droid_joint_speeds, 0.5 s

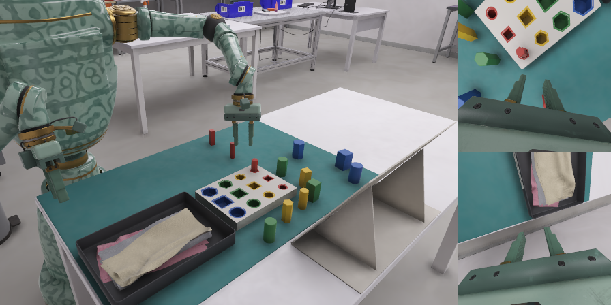R joints 41 17 -30 116 136 157 61, 496 -158 906, 34 0 -94, 94 0 34, 39. L joints 90 71 -102 97 104 -66 -8, 501 401 852, 21 -14 -97, -78 -62 -8, 36. Torso joints 297. Base. Camera 1206 -291 1367, -65 58 -49, 66 75 1

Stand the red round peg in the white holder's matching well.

[0.00, 0.00, 0.00, 0.00, 0.00, 0.00, 0.00, 0.64, -0.10, 0.32, 0.00, 0.36, -0.37, 0.35, 0.65, 0.65, 0.000, 0.000, 0.000, 0.000]
